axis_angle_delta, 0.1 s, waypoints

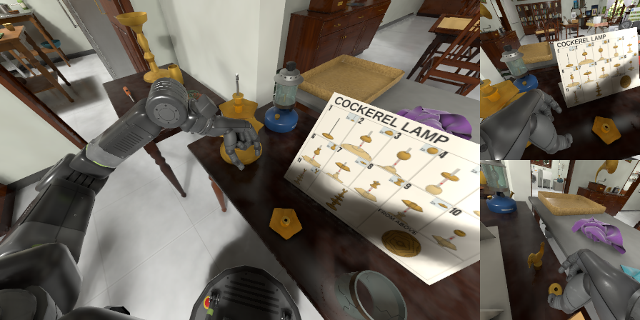R 535 -515 66, -3 41 -91, 100 8 0, 29, tips 15 16 125, 15 77 125, 7 43 74, -10 40 66, -22 39 60. L 431 61 174, -27 -41 -87, -84 55 1, 30, tips 15 -16 125, 15 -77 126, 7 -44 74, -10 -40 66, -22 -40 59. Base. Camera 168 16 499, 60 16 -78, 21 -98 -4

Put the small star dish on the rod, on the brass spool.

right position: 0.0 0.1 -1.4; rotation: -0.74 0.11 0.66 0.3; thumb: 0.0 0.0 0.0; index: 0.0 0.0 0.0; middle: 0.0 0.0 0.0; ring: 0.0 0.0 0.0; little: 0.0 0.0 0.0
left position: -3.9 -5.5 -4.9; rotation: -0.02 -0.02 -1.00 6.9; thumb: 0.0 0.1 0.0; index: 0.0 0.0 0.0; middle: 0.0 0.0 -0.1; ring: 0.0 -0.1 -0.1; little: 0.0 0.0 -0.1
base: 0.0 0.0 0.0
